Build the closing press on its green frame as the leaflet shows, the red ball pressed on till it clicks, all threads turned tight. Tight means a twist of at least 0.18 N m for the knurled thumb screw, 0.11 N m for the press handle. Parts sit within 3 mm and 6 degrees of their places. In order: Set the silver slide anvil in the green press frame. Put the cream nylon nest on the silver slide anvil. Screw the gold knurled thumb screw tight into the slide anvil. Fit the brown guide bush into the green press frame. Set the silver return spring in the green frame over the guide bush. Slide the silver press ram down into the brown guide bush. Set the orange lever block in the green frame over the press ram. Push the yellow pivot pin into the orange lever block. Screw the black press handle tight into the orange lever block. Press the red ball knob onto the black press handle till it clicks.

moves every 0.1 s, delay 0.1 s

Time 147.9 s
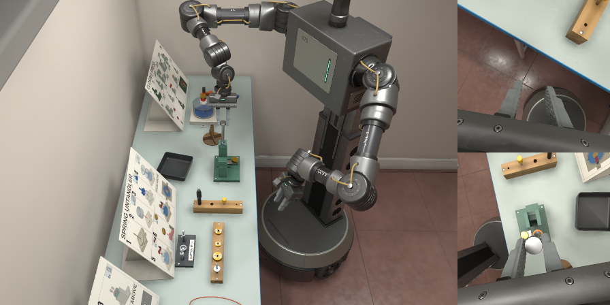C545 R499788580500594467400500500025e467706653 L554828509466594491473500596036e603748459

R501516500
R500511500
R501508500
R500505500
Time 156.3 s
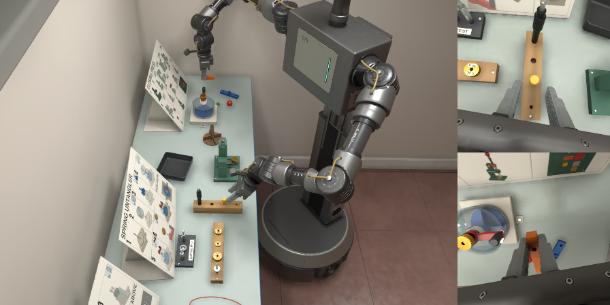C545 R474810696497600500492500600016e513706730 L506826518443582509516500599039e588749467

R504477434499530502500
R504483431499529502500
R505488431498528501500e453506457
R506491430498527501500e451504450
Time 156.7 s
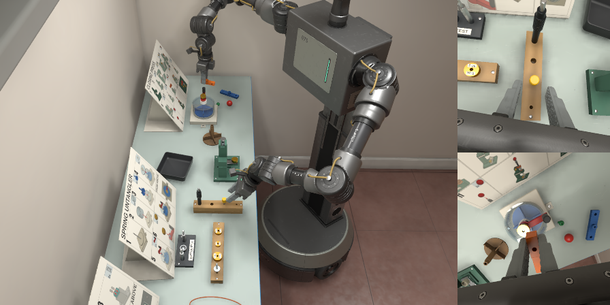C545 R476800670494600500532502595016e501708722 L505826518443582509516500599039e588749467

R507493430498527502500e450497440
R509496431498526501500e451486430
R510496431498526501500e455481422
R512496432498526501500e463483418
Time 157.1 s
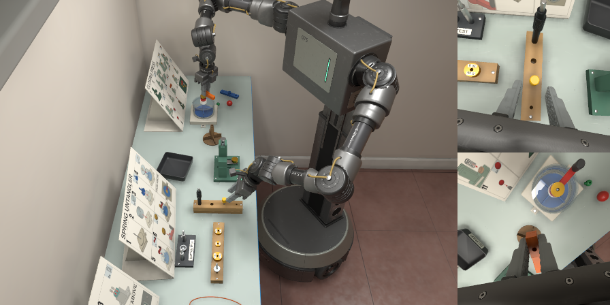C545 R478797642492600500564505577016e481707698 L505826518443582509516500599039e588749467

R515497431497526502500e472485414
R517498433497525502500e480490413
R520499434497524502500e489494415
R523498435496525501500e498490414
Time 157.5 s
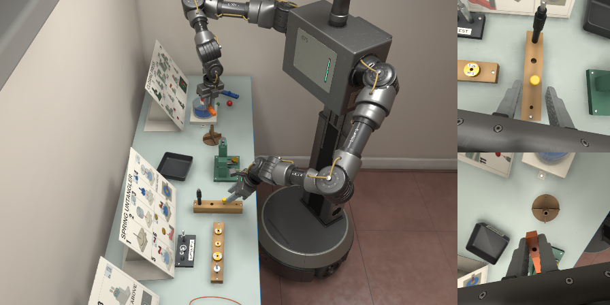C545 R483796615489599501586509550016e469701664 L505826518443582509516500599039e588749467

R526499437496525501500e505491417
R527498444497524501500e510494427
R527500451497523501500
R520507469497518501500
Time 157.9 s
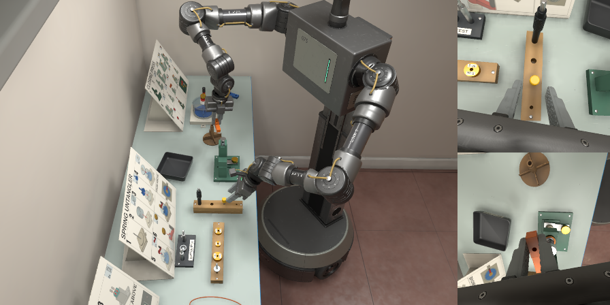C545 R493796590487599500598512518016e469698631 L505826518443582509516500599039e588750467

R511513484498512501500
R504511495
R501504499499502500500
hold
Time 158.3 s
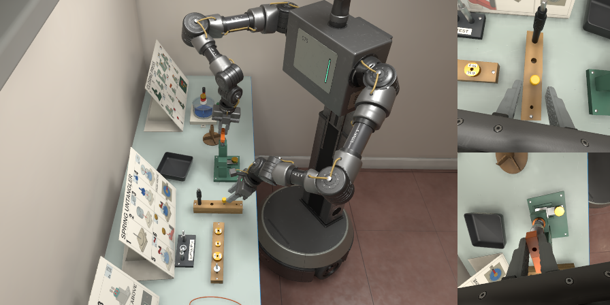C545 R499800581486599501599514500016e472702619 L505826518443582509516500599039e588749467

hold
hold
R500501500
R500503500
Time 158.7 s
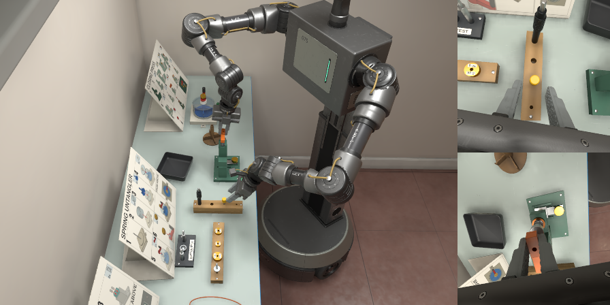C545 R499800581486599500599514499016e472702620 L505826518443582509516500599039e588749467

R500504500
R501504500
hold
R503501500
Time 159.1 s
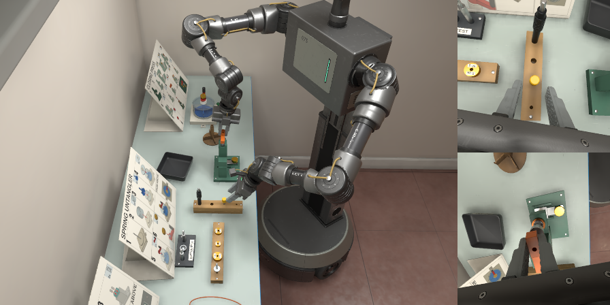C545 R499801581486599500599514499016e472703619 L505826518443582509516500599039e588749467

hold
R502501500
R501502500500500498500
R501503500500500495500
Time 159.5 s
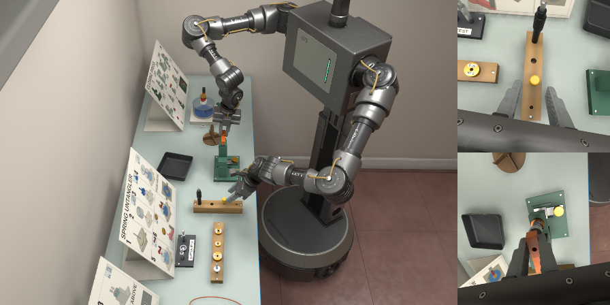C545 R499802581486599500599514499016e473704619 L505826518443582509516500599039e588749467

R500504500500499492500
R500504501500499490500
R500504501500500491500
R500504500
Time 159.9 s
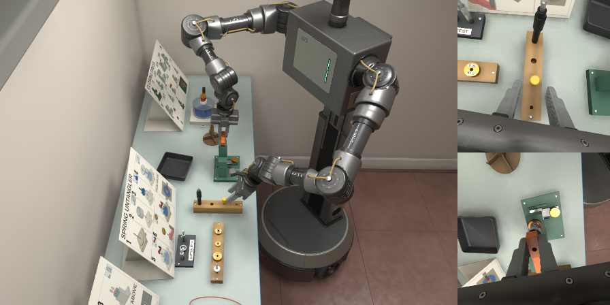C545 R499803581496600500600504499016e471706624 L505826518443582509516500599039e588749467

R500505500
R500506500
R500505500
R500505499
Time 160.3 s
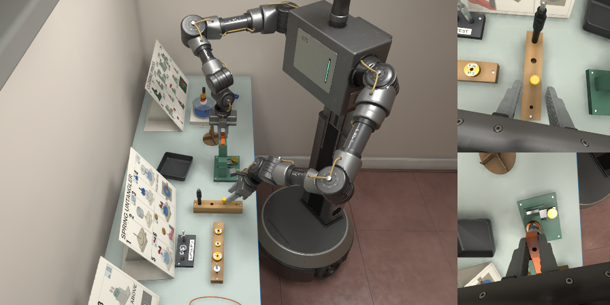C545 R499805581500600499600500499016e470707627 L505826518443582509516500599039e588749467

hold
hold
hold
hold
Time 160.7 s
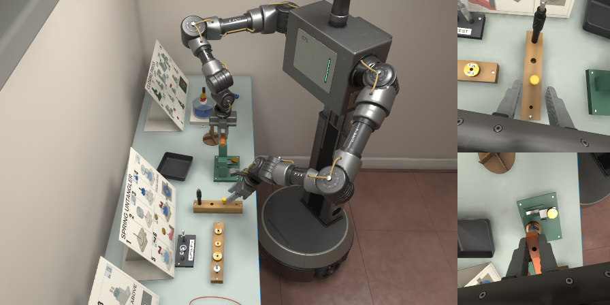C545 R499806581500600499600500499016e470708626 L505826518443582509516500599039e588749467

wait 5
R500502500
hold
R500501501
hold
hold
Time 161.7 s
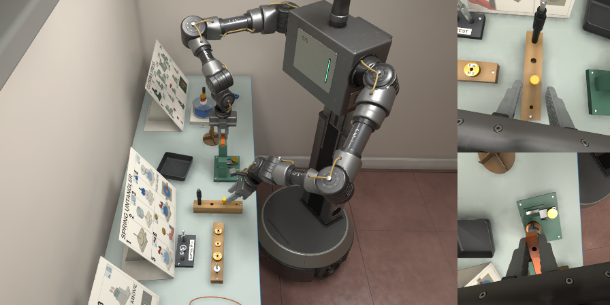C545 R499806581500600499600500499016e470708626 L505826518443582509516500599039e588749467

hold
R500499500500500500500
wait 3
R500500500500500500512
hold
hold
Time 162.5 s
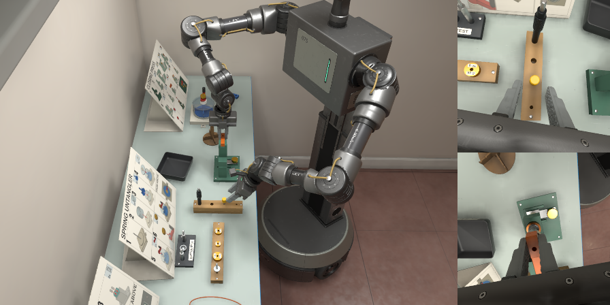C545 R499806581500600500600500499016e470708626 L505826518443582509516500599039e588749467

hold
hold
hold
R500497500 L499503501500500500494
R500489501 L495510501500501500500
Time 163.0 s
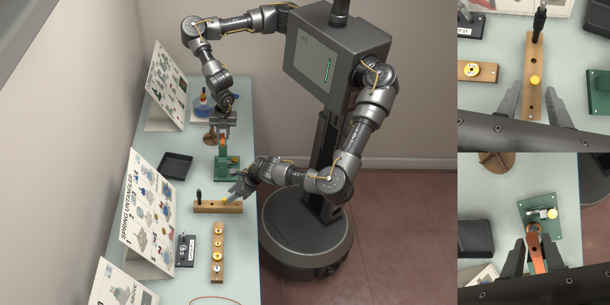C545 R499806581500600500600500499028e470708626 L505826518443582509516500599039e588749467

R499481498500501500503 L491516502
R497476492498503501500 L489518502
R492476479495507502505 L491515502
R485479461492510503500 L495508501
